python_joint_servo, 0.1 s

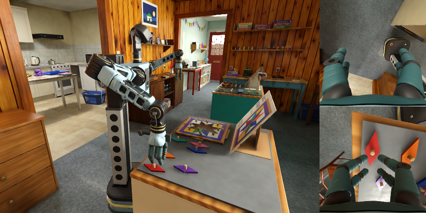R joints 50 123 -81 111 102 -59 -88, 231 -569 64, 0 0 -100, 26 97 0, 21, tips 19 -19 131, 19 19 131, -19 18 131, -19 -18 131. L joints -37 86 62 110 96 -115 109, 355 449 261, 0 0 -100, 0 -100 0, 112, tips 19 66 131, 19 -66 131, -19 -66 131, -19 66 131. Torso joints 644. Base. Camera 274 -1193 504, -6 95 -31, 100 6 0
right.servo_j([0.870, 2.139, -1.410, 1.934, 1.780, -1.030, -1.541])
right.gripper.move(0.021)
right.move_thumb(0.019, -0.019, 0.131)
right.move_index(0.019, 0.019, 0.131)
right.move_middle(-0.019, 0.018, 0.131)
right.move_ring(-0.019, -0.018, 0.131)
left.servo_j([-0.645, 1.508, 1.091, 1.923, 1.683, -2.006, 1.898])
left.gripper.move(0.112)
left.move_thumb(0.019, 0.066, 0.131)
left.move_index(0.019, -0.066, 0.131)
left.move_middle(-0.019, -0.066, 0.131)
left.move_ring(-0.019, 0.066, 0.131)
torso.move(0.644)
base.move(0.000, 0.000, 0.000)

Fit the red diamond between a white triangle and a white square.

right.servo_j([0.867, 2.130, -1.421, 1.930, 1.775, -1.017, -1.539])
right.move_thumb(0.019, -0.018, 0.131)
